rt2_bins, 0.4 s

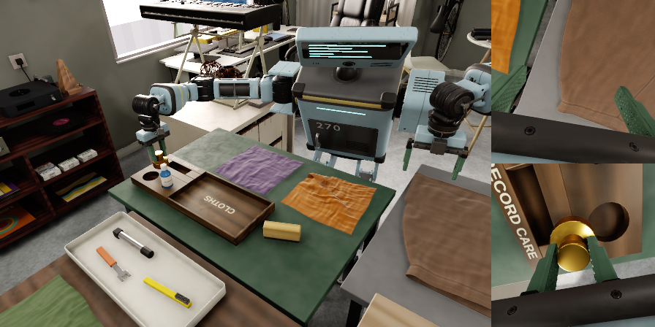R 484 -605 97, -1 1 -100, 97 -25 -1, 35. L 402 295 207, 0 0 -100, 0 100 0, 110. Base. Camera 1280 194 755, -73 -39 -55, -44 90 -6

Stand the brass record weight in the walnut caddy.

0 165 120 121 128 128 128 255 128 128 128 128 128 128 0 128 128 128
